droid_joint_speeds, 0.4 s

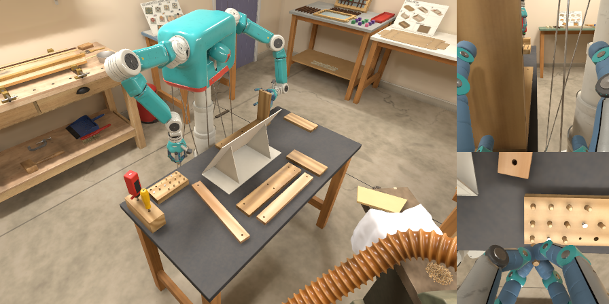R joints 39 108 -99 127 -119 32 14, 170 -505 143, 0 1 -100, -88 -48 0, 3, tips 0 -4 121, 7 0 122, 0 12 123, -7 0 122. L joints 56 42 -131 64 -150 -85 -30, 301 206 127, -28 -96 1, -69 20 70, 126, tips 0 73 123, 73 0 123, 0 -72 123, -73 0 123. Torso joints 595. Base. Camera 810 -1283 1033, -34 68 -65, 89 45 1

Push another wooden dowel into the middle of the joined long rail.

[0.01, -0.01, 0.01, -0.01, 0.02, 0.01, -0.02, 1.00, 0.000, 0.000, 0.000, 0.000, 0.000, 0.000, 0.000, 0.000, 0.000, 0.000, 0.000, 0.000, -0.01, 0.00, 0.00, -0.01, 0.01, 0.00, 0.01, 0.00, 0.000, 0.000, 0.000, 0.000, 0.000, 0.000, 0.000, 0.000, 0.000, 0.000, 0.000, 0.000, 0.000, -0.247, -0.023, 0.289]
